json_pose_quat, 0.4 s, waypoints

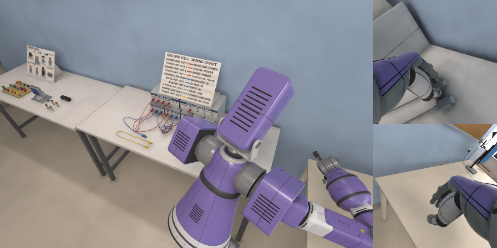R 467 -307 192, 7 6 -100, 78 -62 2, 25, tips 15 27 124, 24 67 125, 7 66 125, -10 41 66. L 642 295 15, 11 1 -99, -11 -99 -2, 12, tips 15 -32 124, 23 -59 125, 6 -59 125, -10 -40 62. Base. Camera -380 -242 1113, 48 54 -69, 72 -69 -3
{"right": {"position": [0.467, -0.307, 0.192], "rotation": [0.011, -0.899, -0.435, -0.046], "gripper": 0.025, "thumb": [0.015, 0.027, 0.124], "index": [0.024, 0.067, 0.125], "middle": [0.007, 0.066, 0.125], "ring": [-0.010, 0.041, 0.066]}, "left": {"position": [0.642, 0.295, 0.015], "rotation": [0.009, -0.997, 0.056, -0.055], "gripper": 0.012, "thumb": [0.015, -0.032, 0.124], "index": [0.023, -0.059, 0.125], "middle": [0.006, -0.059, 0.125], "ring": [-0.010, -0.040, 0.062]}, "base": [0.000, 0.000, 0.000]}

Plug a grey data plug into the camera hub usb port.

{"right": {"gripper": 0.026, "thumb": [0.015, 0.026, 0.124], "index": [0.024, 0.066, 0.125]}, "left": {"position": [0.618, 0.295, 0.059], "rotation": [0.011, -0.998, 0.028, -0.056], "gripper": 0.000, "thumb": [0.018, -0.052, 0.117], "index": [0.022, -0.049, 0.122], "middle": [0.005, -0.050, 0.121], "ring": [-0.010, -0.041, 0.058]}}
